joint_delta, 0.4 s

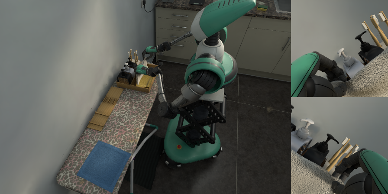R joints 14 71 -39 118 -1 -35 76, 502 -275 895, 41 7 -91, 91 5 41, 3, tips 18 42 122, 24 60 126, 6 59 125, -10 43 56, -22 41 51. L joints 35 18 -67 101 -24 -58 69, 507 -83 897, 50 -17 -85, -82 21 -52, 1, tips 17 -43 122, 23 -61 125, 7 -59 125, -10 -42 56, -22 -42 51. Torso joints 310. Base. Camera 82 941 1903, 22 -61 -76, -95 -29 -5

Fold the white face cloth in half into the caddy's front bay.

R557468487465546502444497t500515494i498488495m499491495r499500500l501500500 L538524499463514611509499t501486494i498512496m499510495r500500500l500500500 B500500500
